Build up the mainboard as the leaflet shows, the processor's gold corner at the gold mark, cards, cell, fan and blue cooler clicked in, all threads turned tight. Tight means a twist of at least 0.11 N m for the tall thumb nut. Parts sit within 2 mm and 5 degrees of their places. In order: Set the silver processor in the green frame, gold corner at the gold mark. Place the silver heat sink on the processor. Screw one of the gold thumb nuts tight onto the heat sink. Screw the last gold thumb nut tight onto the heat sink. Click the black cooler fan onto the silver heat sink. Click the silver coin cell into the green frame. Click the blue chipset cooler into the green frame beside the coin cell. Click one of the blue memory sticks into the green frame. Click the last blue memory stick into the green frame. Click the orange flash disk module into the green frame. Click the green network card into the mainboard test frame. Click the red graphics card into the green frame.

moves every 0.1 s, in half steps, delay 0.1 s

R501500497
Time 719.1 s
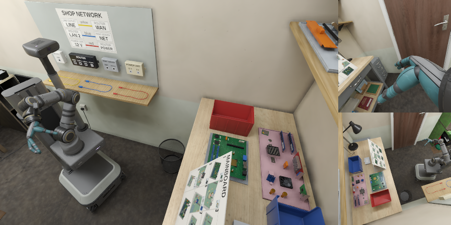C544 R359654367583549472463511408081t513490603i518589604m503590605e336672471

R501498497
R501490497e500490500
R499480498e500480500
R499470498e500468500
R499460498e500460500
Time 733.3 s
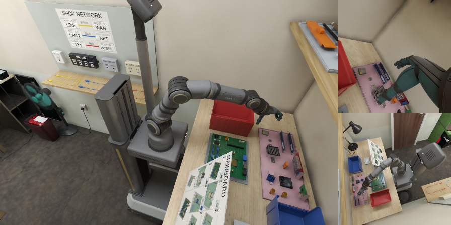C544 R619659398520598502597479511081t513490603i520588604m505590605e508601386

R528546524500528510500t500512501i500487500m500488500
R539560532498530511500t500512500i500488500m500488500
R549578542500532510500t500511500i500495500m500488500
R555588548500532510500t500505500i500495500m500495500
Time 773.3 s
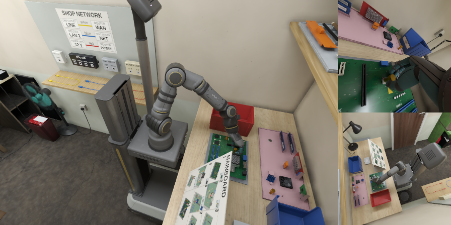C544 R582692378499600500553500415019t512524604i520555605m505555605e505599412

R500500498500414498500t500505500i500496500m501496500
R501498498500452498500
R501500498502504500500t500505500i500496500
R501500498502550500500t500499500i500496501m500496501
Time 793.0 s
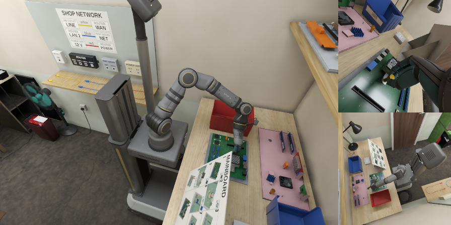C544 R582691378500600500458500409009t512528604i520549605m505550605e521612423

R500500498500622502500
R500498498500592502500
R500498498500552502500t502513496i498493498m500494498
R498498499502496500500t501506498i499497499m500497499
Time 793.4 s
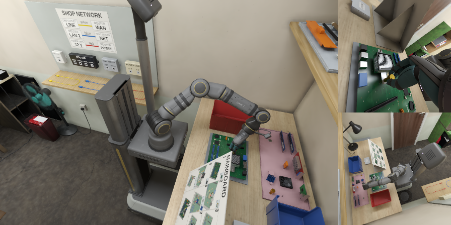C544 R582691378500600500407500463009t512528604i520550605m505550605e535623418

R498500499502450500500t500499500i500501500m500500499
R498498499500412498500t500499500m500501500
R500498498500390500500t499499500i500502500m500502500
R500498498500378500500t499499500i500502500m500503500
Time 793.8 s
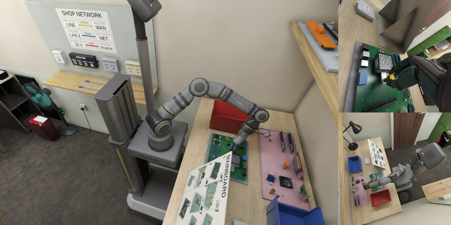C544 R582691378500600500417500444013t513526605i520551606m506551605e532620420

R500498498500374500500t499498500i500503500m500503500
R500498498500374500500t500498500
R500500500500376500500
R502500500500376500500i500501500
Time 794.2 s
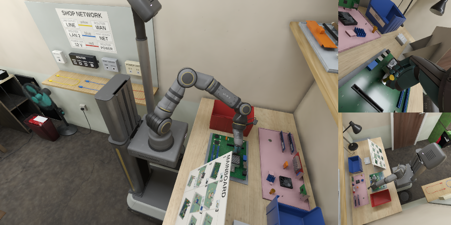C544 R581691378500600500482500402018t512524605i520554605m506554605e516608422

R502500500500376498500
R500500498500378498500
R500502500500382500500t500501500i500499500
R500500498500408500500t500506500i500494500m500495500
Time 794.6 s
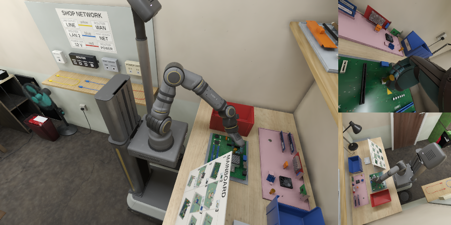C544 R581691378500600500558500419019t513524605i520555606m506555605e502598410

R501496498500444498500
R501498498500494500500t500506500i500494500m500495500
R502500500502542500500t500502499i499498499m500499499
R502500500500582500500t501509497i499496498m500497498
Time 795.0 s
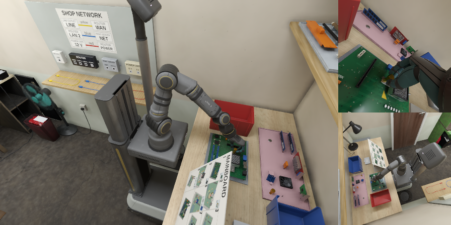C544 R581691378500600500586500449012t513527605i521551606m506551606e497596402

R501498498500608498500t502514495i498493497m499495497
R501498498500622500500t503517494i498492497m499493497e564538585
R501498498500626500500
R502498500500626500500m500495498
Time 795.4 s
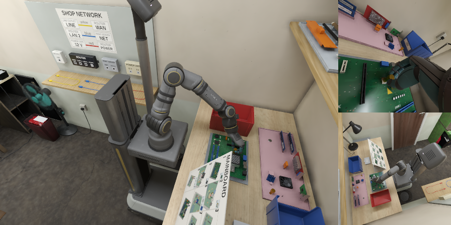C544 R581691378500600500540500408010t512527605i520550605m505550604e505600414

R500498498500624500500
R500498498500624500500
R500498498500626500500
R500498498502626500500
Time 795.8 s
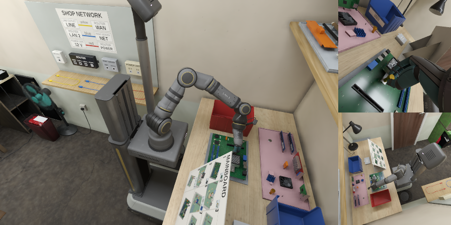C544 R581691378500600500462500408010t512528604i520550605m505550605e520611423

R500500498502626500500
R500498498502600501500
R500498498502562501500
R500498498502528500500
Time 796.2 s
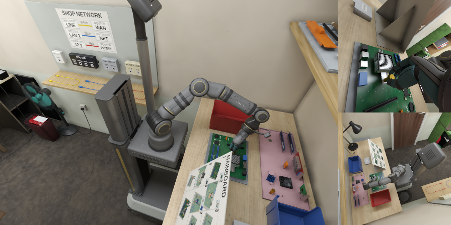C544 R582691378500600499408500460010t512528604i520550605m505550605e534623419

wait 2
Rt502515495
Rt501507498i499496499m500497499
R500500498t500499500i500501500m500501500
hold
Rt500499500i500502500m500502500
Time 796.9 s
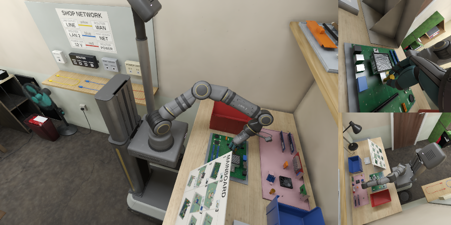C544 R582691378500600500404500472013t512526605i520552605m505551605e536624417

Rt500498500i500502500m500502500
Rt500497500i500503500m500503500
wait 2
R500500498500480500500
R500500498500450500500t501500500
R498498500500416500500
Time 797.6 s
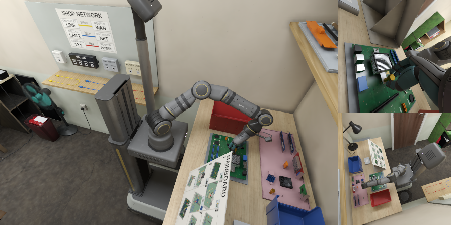C544 R582691378500600500405500469019t512523605i520555606m505554605e536624417

R498498500500392500500
R500498500498380500500
R500498498498376500500
R500498498500374500500
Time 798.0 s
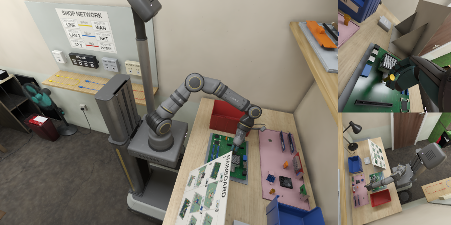C544 R582691378500600500441500419019t513523605i520555606m505555605e526615423

R500498498500374500500
R500500498500376500500
R502500500500376500500
R501500498500378500500
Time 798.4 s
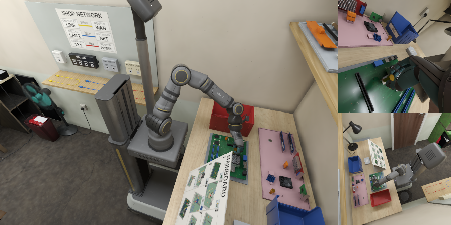C544 R581691378500600500518500402019t513523605i520555606m505555605e509603418

R500500498502382500500
R500500500502402500500t500506500i500494500m500496501
R501500498500436498500
R501498498500482498500t500506500i500494500m500495500
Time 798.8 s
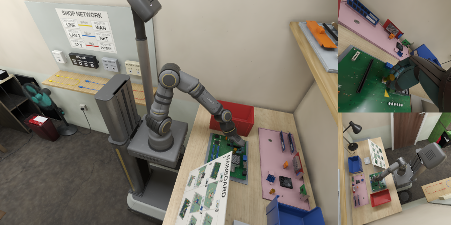C544 R581691378499600500580501440017t513525605i520554606m505554605e498596404

R501500498500534500500t500500499i500498500m500494500
R502500500500576500500t500503499i500497499m500499499
R502500500500604500500t500509498i499495498m500496498
R501498498500618498500t501515496i498493498m500494497
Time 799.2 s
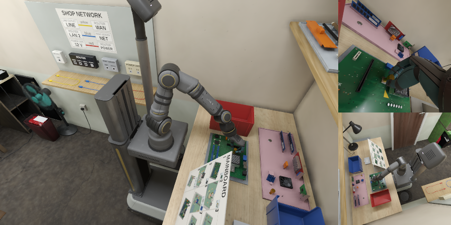C544 R581691378499600500574501432012t513526605i521550606m505550606e500597406

R500498498500624498500t503519494i498492497m499492496
R500500498500626500500
R500500500500626500500
R500500498500624502500t503517494
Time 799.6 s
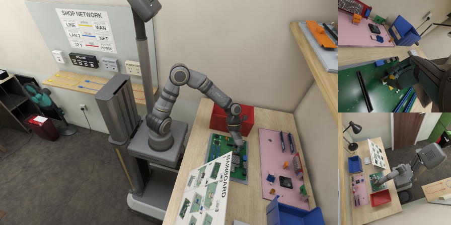C544 R582691378501600500505500400009t512527605i520549605m505550605e512604420

R500500498500624500500
R500500498502624500500
R500500498502624500500
R500500498502606501500
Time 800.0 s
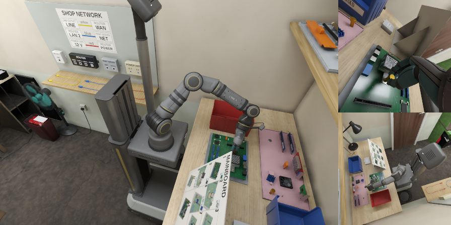C544 R582691378501600499431500428009t512528605i520549606m504550605e528617422

R500500498500570502500
R498498499500520500500t502509497i499495498m500496498
R498498499500468500500t500501500i500499500m500499500
R498498499500424500500t500499500i500501500m500501500
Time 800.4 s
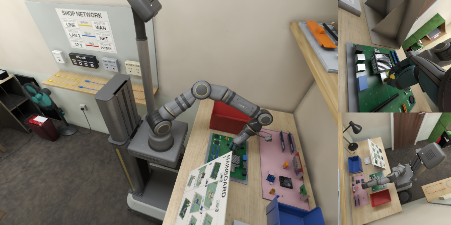C544 R582691378500600500405500469009t512528605i520549606m504550605e536624417

R500498498500396500500t500499500i500502500m500502500e442454541
R500500498500382500500t499499500i500502500m500503500
R500498498500376500500t499498500i500503500m500503500
R500498498500374500500t499496500i500503500m500503500
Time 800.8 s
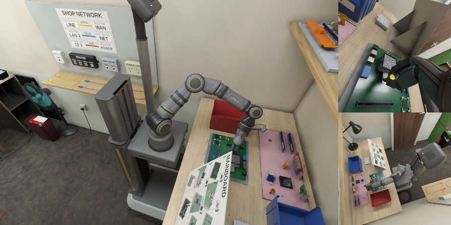C544 R582691378500600500437500422014t513526605i521552606m504552605e526616423

R500498498500374500500
R500500500500374500500t500499500i500502500
R500500500500376500500i499501500
R500500500500378500500m501500500
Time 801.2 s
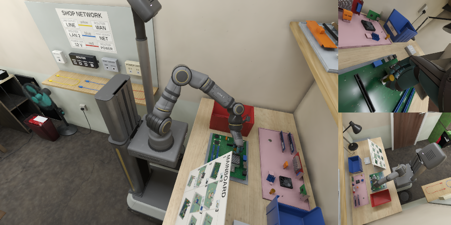C544 R581691378500600500504500400020t512522605i521554606m504555605e510604419

R502500500500382500500
R501500498500394500500t501507500i500495500m501496500
R501500498500428498500i500494500m500495500
R501498498500472498500t501507500i500493500m500495500
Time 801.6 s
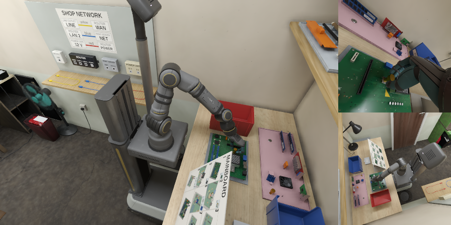C544 R581692378499600500578501438018t512524605i520554606m505554605e499597405

R502498500502524500500t500502499i500493499m500495500
R501500498502568500500t500506498i500497499m500499499
R501500498500600500500t501512496i499495498m500496498
R500498498498618499500t502518494i498494497m499494496
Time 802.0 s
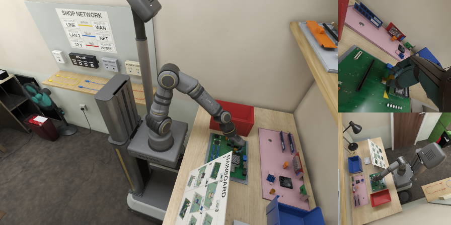C544 R581691378500600501576501435011t512526605i521549606m506551606e499597406

R500498498498624500500t503516495i498494498m499494497
R500498498500624500500t503517495
R500498498500626500500t503518494i498493497m500494497
R500498498500626500500t503519494i498492497m500493497
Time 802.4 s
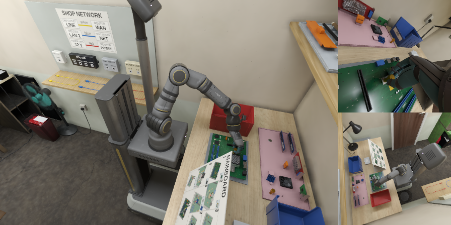C544 R581691378500600500509500400010t512528605i520549606m505550605e511604420

R500500498500626500500
R500498498502624500500
R500498498502624500500i499491497
R500500498502614501500
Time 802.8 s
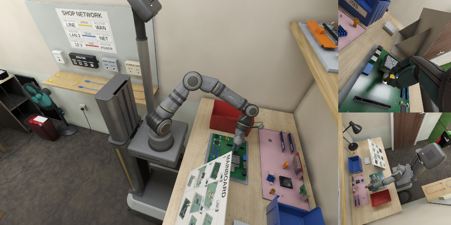C544 R582691378501600499434500425009t512528605i520550606m505550605e527617423

R500500498500578502500
R498498499500542500500
R498498499
hold
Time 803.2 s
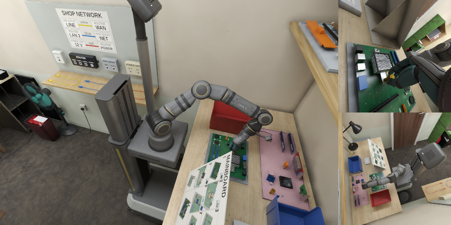C544 R582691378500600499405500470009t512529605i521549606m505550605e536625417

hold
R498498499502468500500t502512496i498494498m500495498
R498498499502434500500t500503499i499499499m500499499
R498498499500400500500t500499500i500501500m500501500
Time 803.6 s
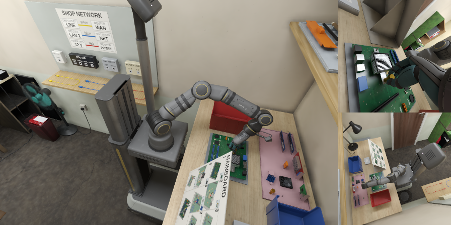C544 R582691378500600500405500468009t512529605i521549606m505550605e535624418

R500498498500384500500t500499500i500501500m500502500
R500498498498376500500t499499500i500502500m500502500
R500498498498374500500t499498500i500502500m500503500
R500498498498374500500t499495499i500505500m500505500
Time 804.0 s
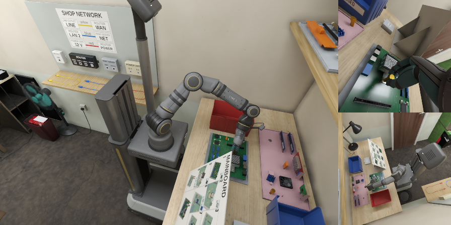C544 R582691378500600500447500415014t513526605i521551606m505552605e524614423

R500500498500374500500t500496499i500503500m500503500
R500500500500374500500t500499499i499502500m500501500
R502500500500376500500
R502500500500378500500
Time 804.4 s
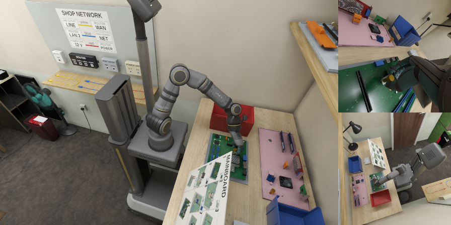C544 R581691378500600500526500403021t512522604i521555606m505556605e508602417

R500502500502384500500t500503500i500496500m500498500
R500500498502414500500t500505500i500494499m500495500
R501498498500454498500i500493499
R501498498500510500500t500504500i500494500m500495500
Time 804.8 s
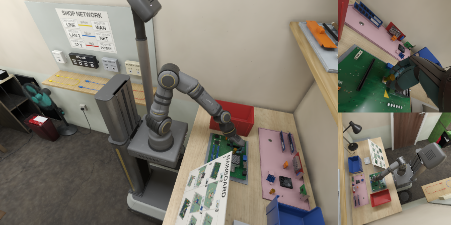C544 R581692378500600500583501445016t512525604i520552606m505554605e498596403

R502498500500556500500t500499500i499500500m500495500
R501498498500592500500t501502499i499498499m500499499e538518571
R501498498500612500500t502509497i499496498m500497498
R500498500500622500500t502515496i499493498m500495497
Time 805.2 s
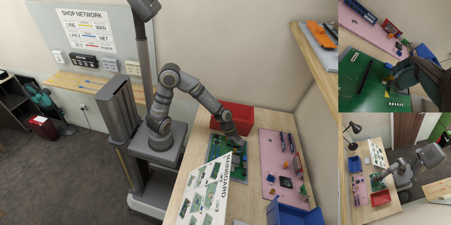C544 R581691378500600500568501426013t512525605i520550605m505550606e500597408

R500500500500626500500t502515496i499493498
R500500500500626500500t503516495m500495498
R502500500500626500500i498493497
R502500500500626500500
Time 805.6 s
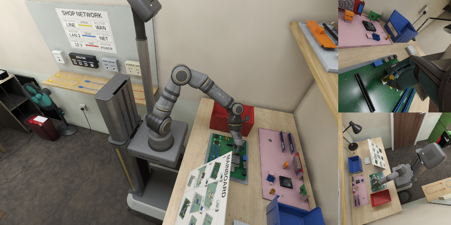C544 R581691378500600500495500400010t511527604i521549605m505550605e513606422

R501500498500626500500i498492497m499494497
R500500498502626500500
R500500498502620501500
R500500498502590501500
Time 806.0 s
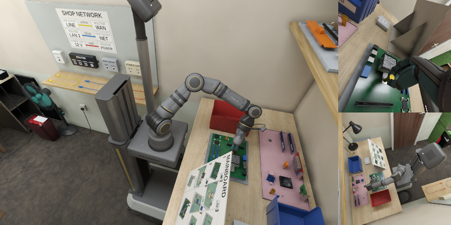C544 R582691378501600499424500435009t511528604i520550605m505550605e529619423

R500500498500552502500
hold
R500500498502506500500t503512496i498493497m500496498
Rt503510497i499494498m501497499
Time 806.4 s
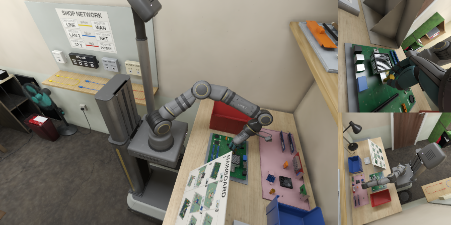C544 R582691378500600499404500472009t512528604i520550605m505549604e536625418

hold
R500500498500500500500m500497499
R500500498500496500500t502508498i499495499
R500500498500472500500t501503499i499498499m500499499
R500500498500440500500t500499500i500501500m500501500
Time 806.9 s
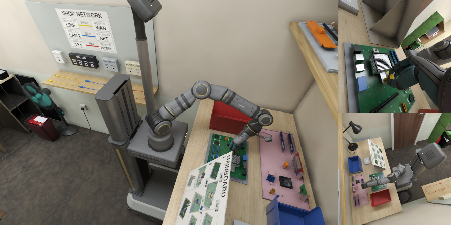C544 R582691378500600500404500472010t512528604i521550605m505550605e536625417

R500500498500408500500t500499500i500501500
R500500498500388500500t500498500i500502500m500502500
R500498498500378500500t500498500i500502500m500503500
R500498498500374500500t499498500i500502500m500503500
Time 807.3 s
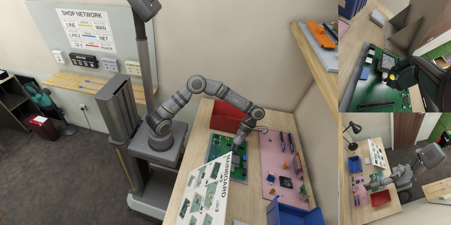C544 R582691378500600500430500428014t512525604i521552606m505551605e528618423

R500498498500374500500t500499500i500502500
R502498500500376498500i500502500
R502500500500376498500
R500500500500376500500m500501500
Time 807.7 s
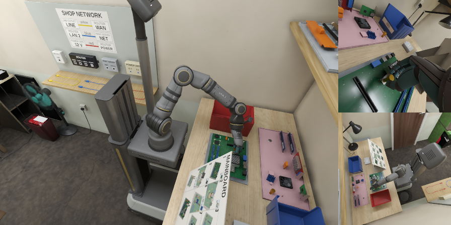C544 R581691378500600500504500400018t512524604i521554605m505554605e512605421

R500500498500378500500
R500502498502382500500t500502500i499498500m500499501
R501500498500410500500t500505500i499494500m500496501
R501498498500450498500
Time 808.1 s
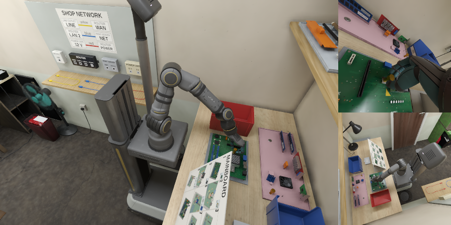C544 R581692378499600500574501432018t512524604i520555606m505555605e500597407

R502498500500504498500t500505500i500494500m500494500
R502500500500550500500t500499500i500499500m500494500
R501498498500590500500t501504499i500497499m500498499
R501498498500612500500t502510497i499494498m500496497
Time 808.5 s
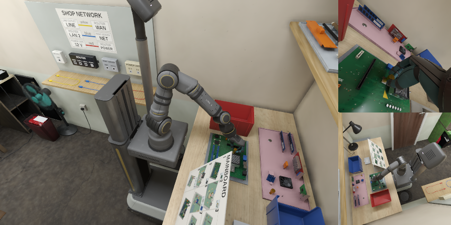C544 R581691378500600500580500440012t512526605i520551606m505551607e499596405

R500498500500624498500t503517495i499492497m500494496
R502500500500626498500t503518494i498492497m500494497
R502500500500626500500t503518494i498492497m500493497
R502500500500626500500
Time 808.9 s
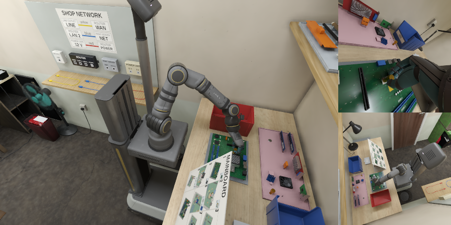C544 R581691378500600500517500402010t511527605i520549606m505549605e509603419

R500500500500626500500t504517494m499493497
R500500500500626500500
R500500498502626500500
R500500498502624500500t505515495m500493497
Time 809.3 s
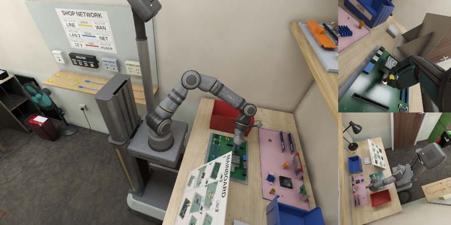C544 R581691378500600499441500419009t511528604i520549606m505550605e525616424

R500500498502594501500t505517494i498491497
R500500498502556501500
hold
Rt505515495
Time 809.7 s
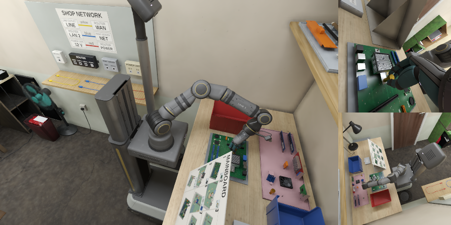C544 R582691378500600500406500466009t511528604i520549606m505550605e536624418

R500500498500502500500t505512497i499493498m499495498
Rt505514495i498492497m499494497
Rt505516495
R500500498500498500500t504512496i498494498m500496498
